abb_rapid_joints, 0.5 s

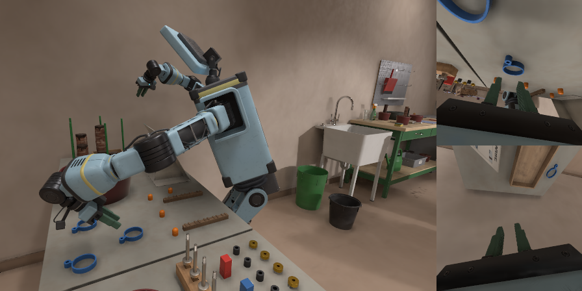R joints 140 55 -93 104 70 -99 -102, 559 -370 1206, 52 -37 -77, 58 81 0, 24. L joints 90 60 -91 64 -68 106 -150, 385 463 838, -62 -33 -71, 46 -89 1, 33. Torso joints 442. Base. Camera 56 1169 1301, 0 -97 -25, -100 -1 4
T_ROB_R: MoveAbsJ [140.1,54.7,-92.9,103.9,70.2,-99.3,-101.7], vmax, fine, tool0;
T_ROB_R: g_MoveTo 23.8;
T_ROB_L: MoveAbsJ [90.5,60.0,-90.9,64.3,-68.2,106.0,-149.7], vmax, fine, tool0;
T_ROB_L: g_MoveTo 32.7;
Set_torso [441.9];
Set_base [0.0,0.0,0.0];

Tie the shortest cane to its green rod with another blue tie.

T_ROB_L: MoveAbsJ [88.6,59.4,-91.4,63.2,-69.8,104.7,-152.9], vmax, fine, tool0;
Set_base [0.1,-0.1,0.0];
